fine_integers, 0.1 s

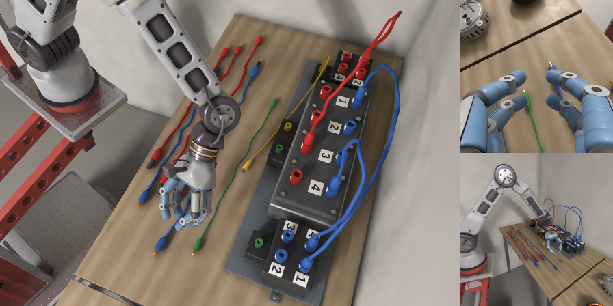R 197 -553 106, -67 -12 -73, 4 98 -21, 24, tips 18 -20 146, 18 20 146, -18 20 146, -18 -20 147. Base. Camera 30 -827 852, 41 34 -85, 64 -77 1
19657,-55324,10582,-1479,-23961,2293,2377,1842,-1977,14648,1842,2000,14615,-1842,2038,14643,-1842,-2034,14689,0,0,0

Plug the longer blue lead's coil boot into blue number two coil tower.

17346,-53864,8879,206,-22784,1914,2360,1842,-1974,14652,1842,2032,14624,-1842,2049,14638,-1842,-2002,14645,-10,-4,1
